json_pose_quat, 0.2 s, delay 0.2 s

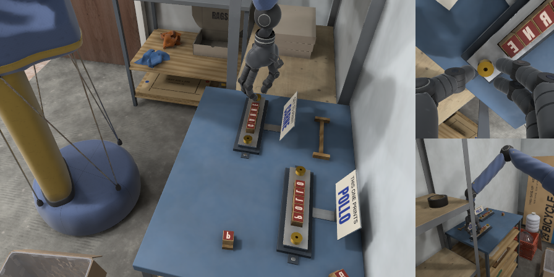R 625 -594 65, -1 0 -100, -100 -3 1, 28, tips 0 -26 177, 15 24 178, -15 24 178. Base. Camera 34 -1345 761, 33 63 -70, 88 -47 -1
{"arm": {"position": [0.625, -0.594, 0.065], "rotation": [0.001, 0.717, -0.697, -0.003], "gripper": 0.028, "thumb": [0.000, -0.026, 0.177], "index": [0.015, 0.024, 0.178], "middle": [-0.015, 0.024, 0.178]}, "base": [0.000, 0.000, 0.000]}

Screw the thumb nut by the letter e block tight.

{"arm": {"position": [0.625, -0.593, 0.065], "rotation": [-0.002, 0.918, -0.397, -0.004]}}
